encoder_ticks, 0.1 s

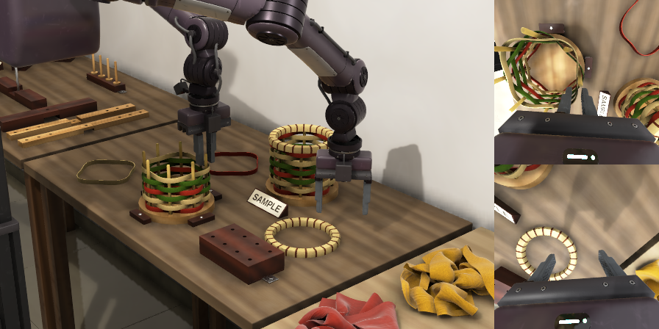R joints 73 37 -114 57 -53 6 70, 540 -340 69, 0 0 -100, 71 -71 0, 84. L joints 75 4 -111 80 -66 -11 72, 410 -31 114, 0 0 -100, 100 -7 0, 18. Torso joints 901. Base. Camera -565 -1444 821, 56 73 -39, 79 -61 -1
2881,2474,749,2701,1440,2113,2843,84,2902,2092,786,2954,1298,1921,2872,18,901,0,0,2048

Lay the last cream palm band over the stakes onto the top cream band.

2882,2475,749,2702,1440,2112,2843,84,2933,2114,815,3007,1260,1928,2897,18,901,0,0,2048
